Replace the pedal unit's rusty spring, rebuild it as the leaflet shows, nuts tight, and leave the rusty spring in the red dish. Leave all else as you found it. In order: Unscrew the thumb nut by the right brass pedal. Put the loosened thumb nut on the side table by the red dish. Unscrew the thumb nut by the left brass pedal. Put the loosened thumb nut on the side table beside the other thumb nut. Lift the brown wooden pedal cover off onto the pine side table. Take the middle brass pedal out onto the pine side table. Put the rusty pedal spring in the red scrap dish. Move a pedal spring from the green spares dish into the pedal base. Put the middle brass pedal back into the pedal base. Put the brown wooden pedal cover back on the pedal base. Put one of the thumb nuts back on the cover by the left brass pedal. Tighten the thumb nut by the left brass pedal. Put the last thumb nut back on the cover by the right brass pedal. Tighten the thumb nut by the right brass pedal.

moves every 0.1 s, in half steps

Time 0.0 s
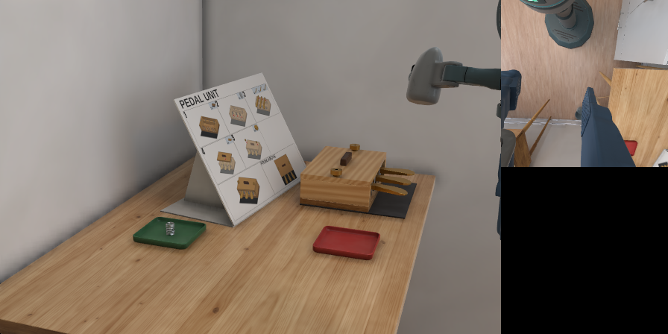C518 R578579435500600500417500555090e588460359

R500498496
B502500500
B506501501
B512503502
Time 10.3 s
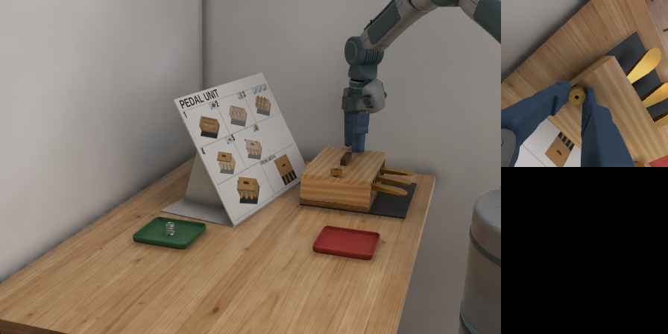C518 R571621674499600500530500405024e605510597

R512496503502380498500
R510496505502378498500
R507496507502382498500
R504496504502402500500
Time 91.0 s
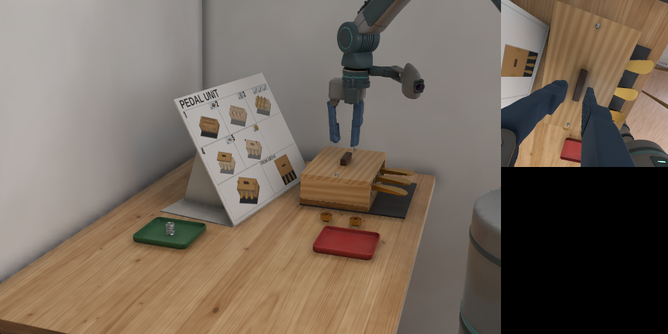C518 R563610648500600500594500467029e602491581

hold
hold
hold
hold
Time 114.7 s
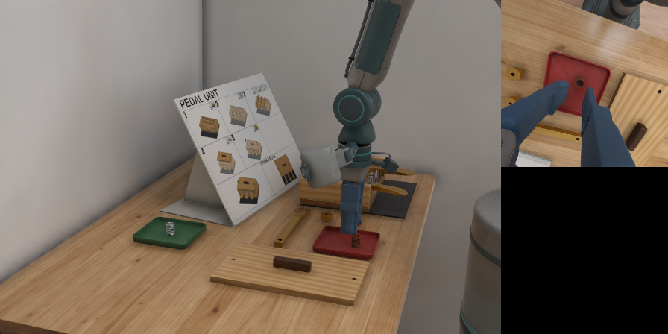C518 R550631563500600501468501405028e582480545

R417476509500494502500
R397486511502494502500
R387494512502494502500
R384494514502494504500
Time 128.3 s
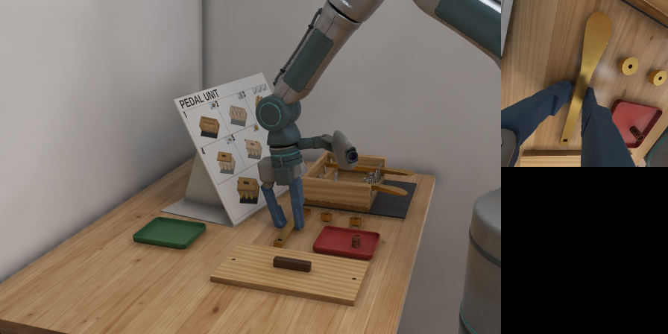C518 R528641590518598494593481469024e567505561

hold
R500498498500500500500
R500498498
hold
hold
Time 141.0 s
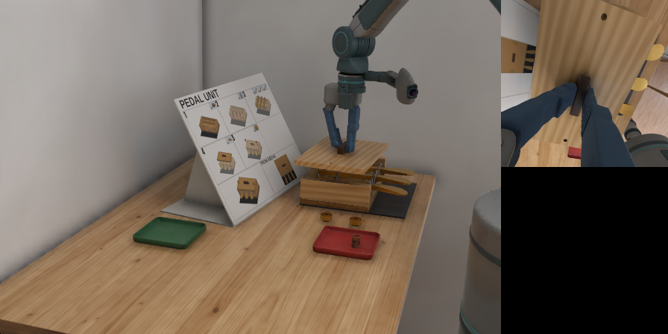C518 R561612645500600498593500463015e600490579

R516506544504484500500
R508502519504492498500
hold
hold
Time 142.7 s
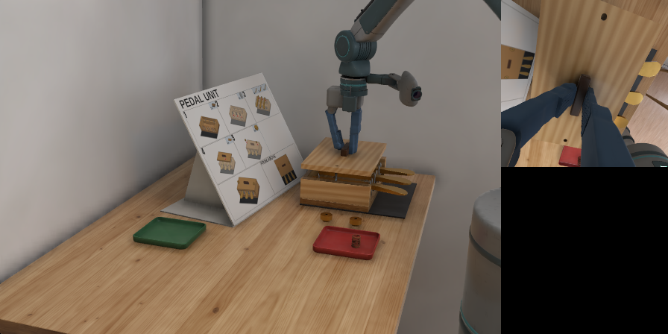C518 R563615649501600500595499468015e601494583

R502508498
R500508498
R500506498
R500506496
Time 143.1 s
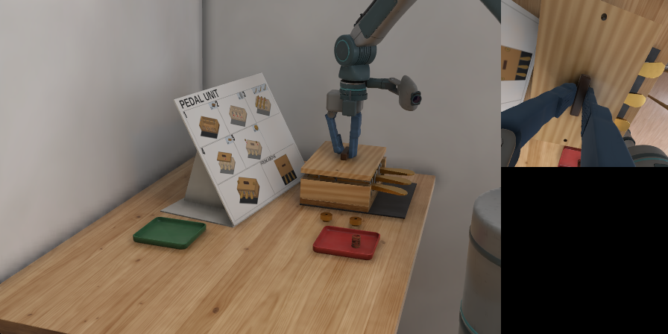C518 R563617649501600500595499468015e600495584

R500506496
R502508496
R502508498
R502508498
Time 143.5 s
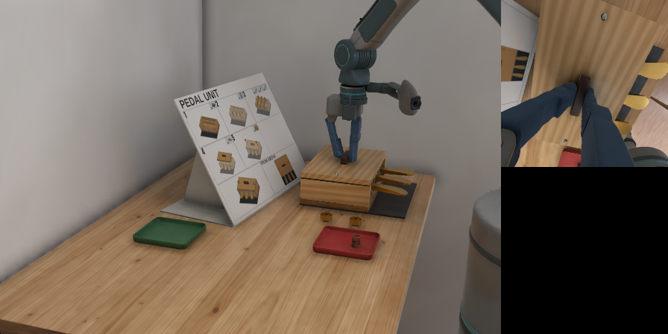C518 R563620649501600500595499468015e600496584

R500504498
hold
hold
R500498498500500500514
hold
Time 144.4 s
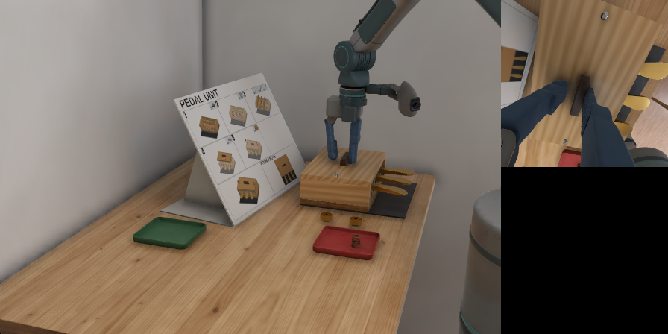C518 R563620649501600499595499468029e600497585

R505458494500500500504
R500448478500498500500
R492454455500494500500
R478472428502490502500
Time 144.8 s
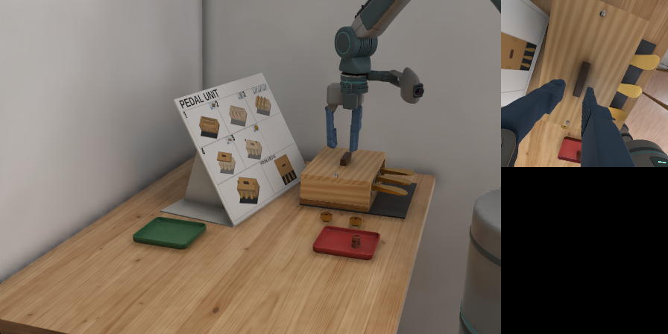C518 R562611643500600500596500470033e601490580

R470490407500488500500
R467502395500486500500
R467508395500486500500
R470510401500488502500
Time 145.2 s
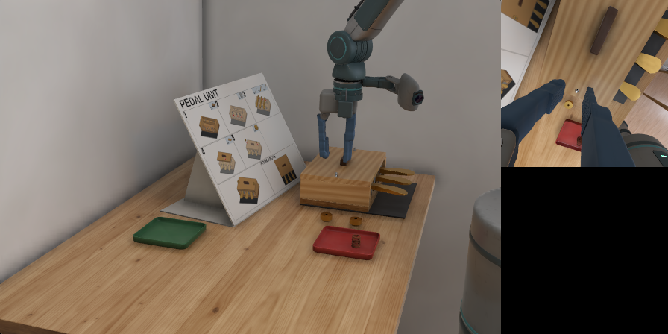C518 R555613621500600501598500480033e598483569

R474514411498488502500
R480526430498490500500
R485540446500492500500
R486558457500492500500
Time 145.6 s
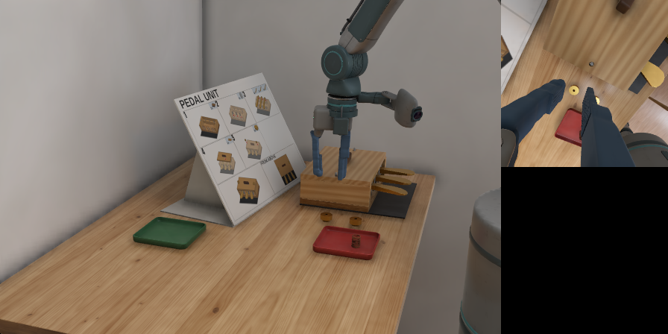C518 R550620608500600501599500487033e593482564

R489568459498490502500
R491558467500490502500
R496540476500494500500
R497518486500498500500
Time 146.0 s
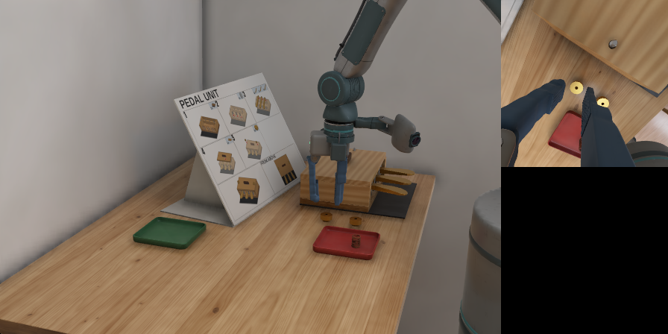C518 R549631602500600500600500492033e587487565

hold
hold
hold
R502516496
R500536496
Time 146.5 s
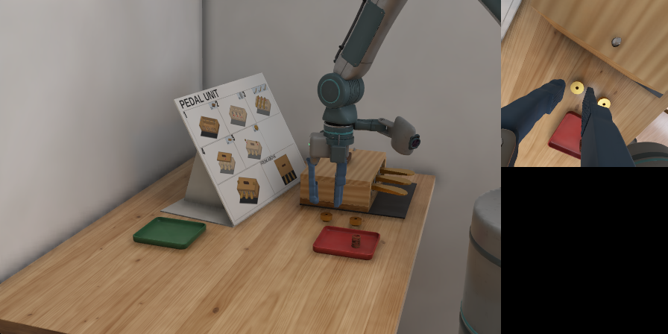C518 R549633602499600500600501492033e586489566

R500544498
R500534498
R500520498
R496506498
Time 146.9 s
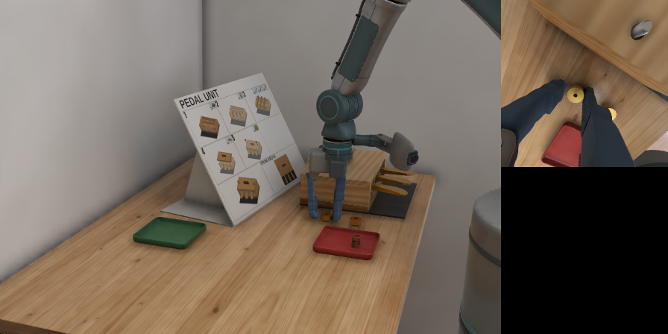C518 R548641602500600500600501492033e583494569

hold
hold
hold
R502498498500500500487
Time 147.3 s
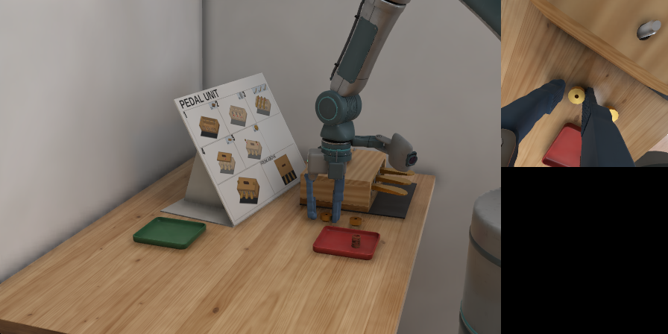C518 R548641602499600500600501492033e582494569

hold
hold
hold
hold
R500496498500500500494
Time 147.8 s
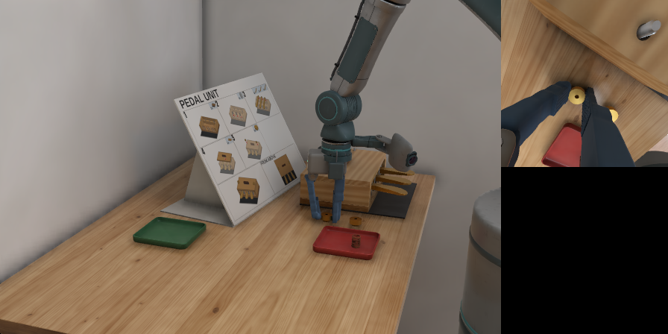C518 R548641602500600500600500492024e582494569

hold
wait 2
R500494498
R502486498502498500500
R504466502500492500500
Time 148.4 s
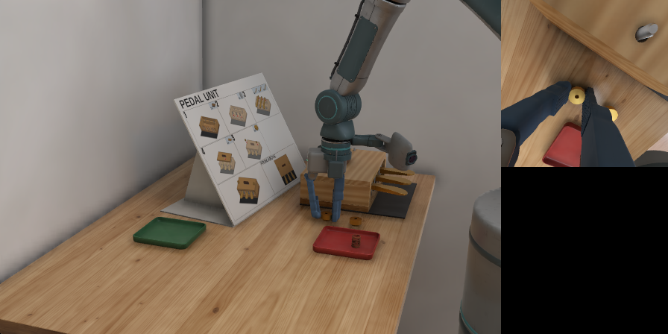C518 R548640602500600500600500493024e583494569

R505444506500484500500
R510420519500478500500
R516408525500474500500
R517412532500472500500
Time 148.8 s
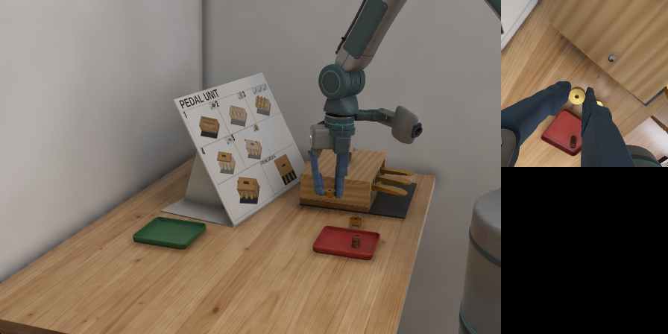C518 R550625606499600500600501508024e590485565

R517426534500474500500
R520454542500478498500
R522480546500482498500
R520498542500486500500
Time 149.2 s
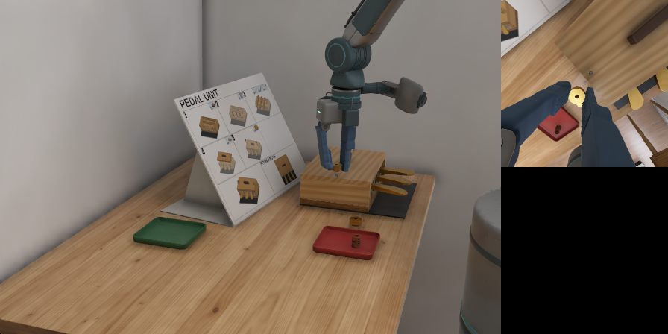C518 R553615613500600500597500523024e596482566

R515502531500490500500
R511502515
hold
R500496496502500500500
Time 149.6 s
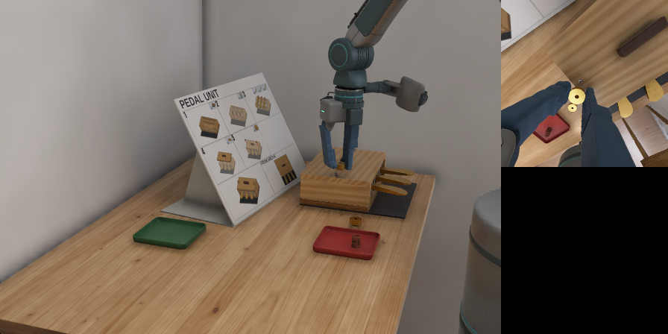C518 R556616619500600499596500529024e597483568

hold
R500498500
R497506512
R494512524500500498500
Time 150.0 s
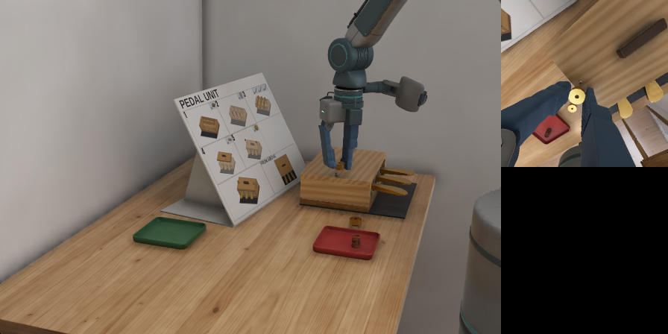C518 R555616620500600500596500529024e597484569

R494514520
R497510506
R502508496
R502506496
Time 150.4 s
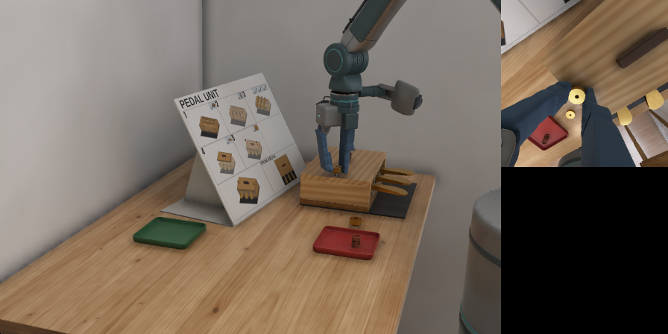C518 R555619623501600500596499529024e595487571

R500504498
hold
hold
R501500494500536500500
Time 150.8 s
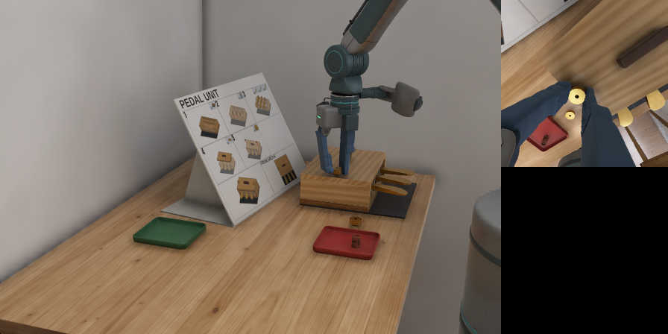C518 R555620623501600500596499529024e595487572

R501500490500572500500
R499500486500600500500
R497500484500614500500
R495500486500620500500
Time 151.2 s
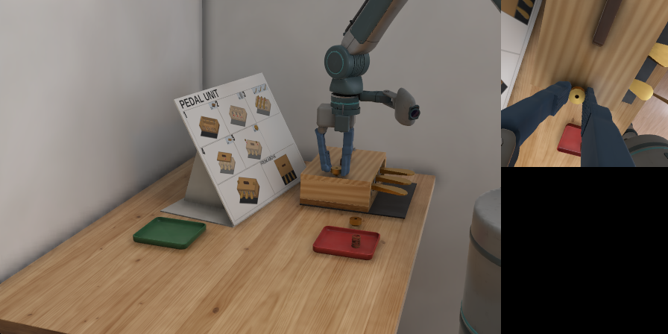C518 R555620621501600500597499475024e595486571

R491500485500620500500
R489500487500622500500
R487500489500622502500
R487500493502622502500
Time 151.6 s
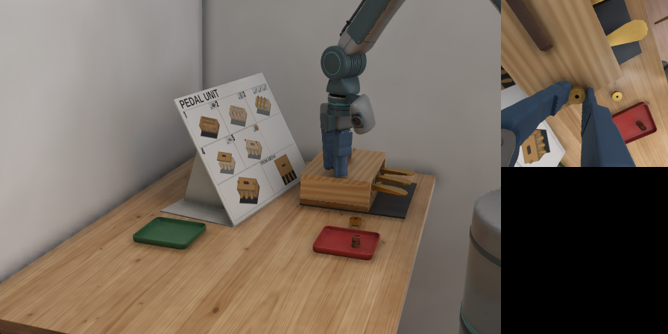C518 R553620619501600500531499405024e593486570

R486500495502622502500
R486500499502622502500
R486500501502620502500
R488500505502620500500
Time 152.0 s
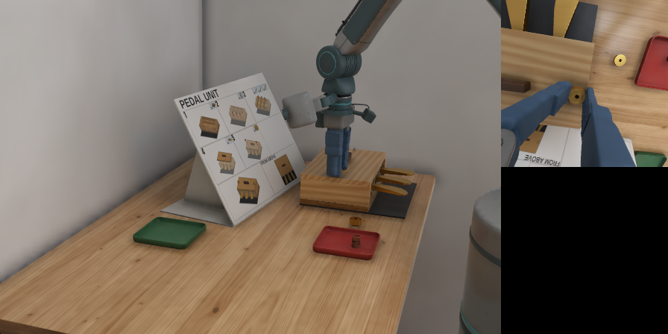C518 R550620620501600499445500416024e592487570

R489500507504622500500
R491500509504622500500
R495500510504622500500
R497500510504622500500
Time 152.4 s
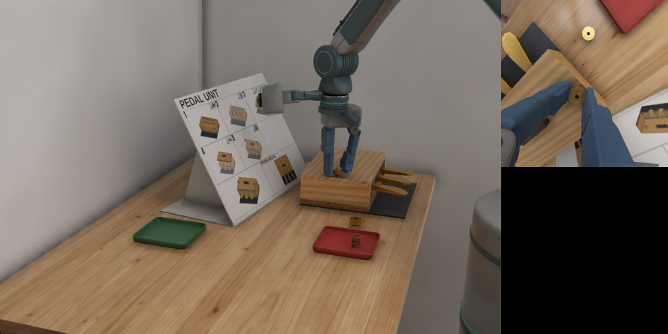C518 R549620622501600499400501490024e592489571

R501500510504622498500
R503500510504622498500
R507500509502622498500
R509500507502622498500
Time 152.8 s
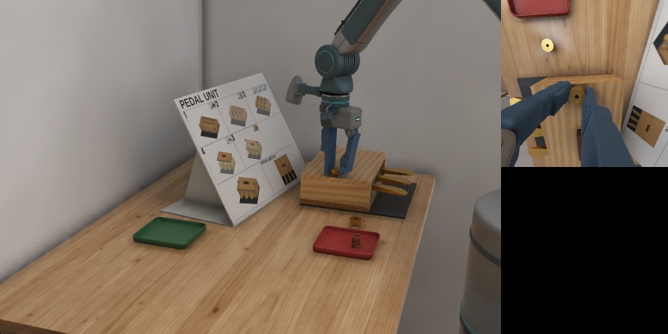C518 R549620624500600499430501571024e592489573

R512500505502622498500
R512500501502622498500
R512500499502620496500
R510500497500608496500
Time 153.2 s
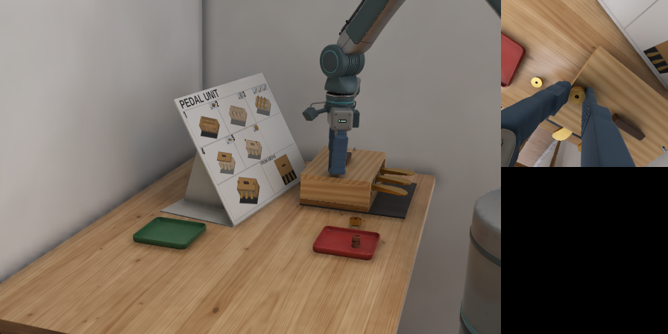C518 R552620625500600500511500599024e594489573

R508500495500590498512
R506500497500554498500
hold
R500498496
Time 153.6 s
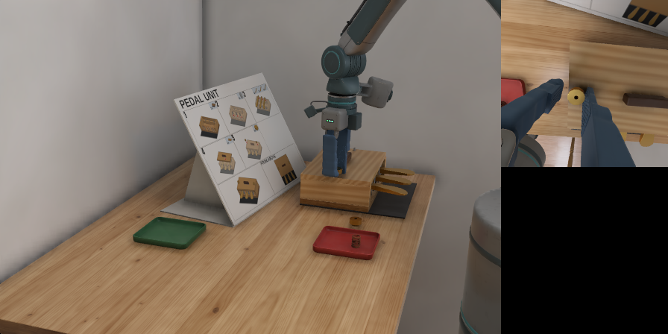C518 R553621625501600500551500586036e594488573

hold
R502492500500492500500
R502488504500478500500
R495490506500440500500
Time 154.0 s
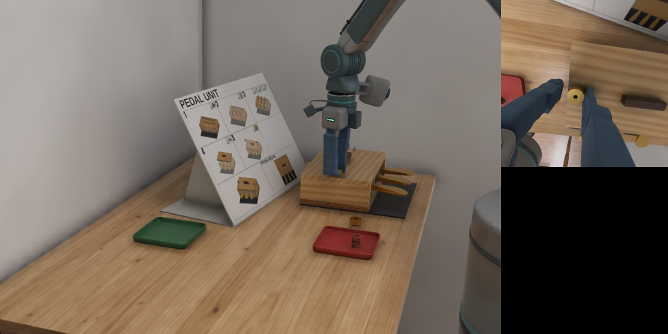C518 R553620625501600500547500588036e594488573

R490496503500402502500
R484498499498382502500
R484498495500378502500
R485498491500378502500
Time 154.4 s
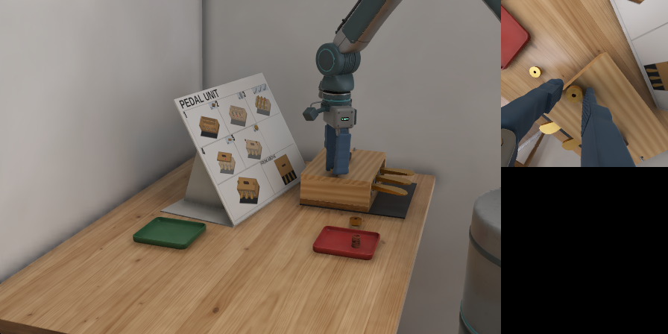C518 R551619626501600499478501598036e593489573

R487496487500380502500
R489496485500380502500
R491496483500380502500
R496498482498380502500
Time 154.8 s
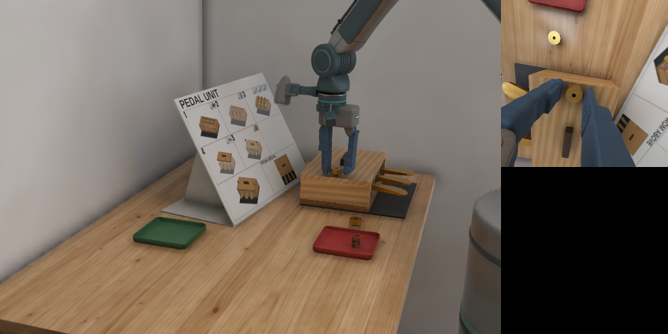C518 R548619623501600500406501534036e591489571

R500498480498380502500
R504498480498380502500
R508496481498380502500
R512496483498378500500
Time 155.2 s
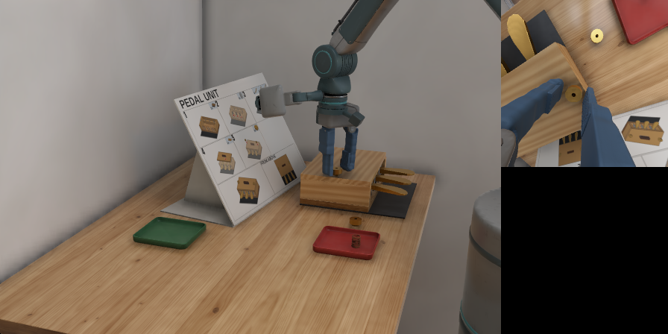C518 R548620620501600500414501448036e592488570

R513496487498378500500
R515496489498380500500
R519498492498380500500
R518498496498380500500
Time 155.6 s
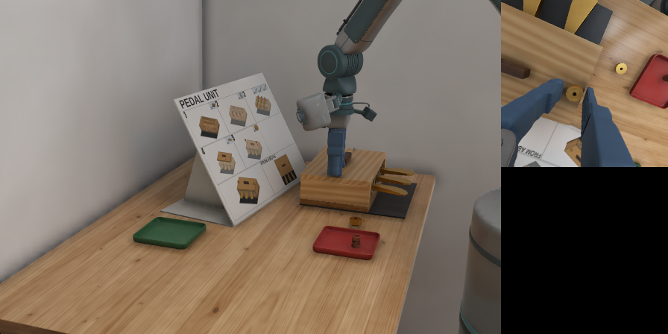C518 R551619618501600500487500401036e593486569

R518498500498380500500
R516496505498380500500
R515496507498380500500
R513496509500378500500
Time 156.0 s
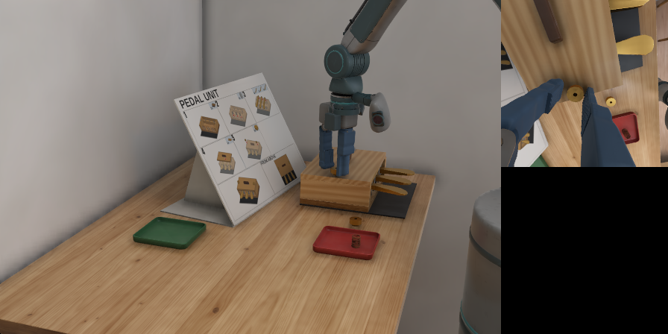C518 R554619619500600499569499427036e595485570

R511498511500378500500
R507498515500380500500
R503498514500386500500
R499500508500422500500
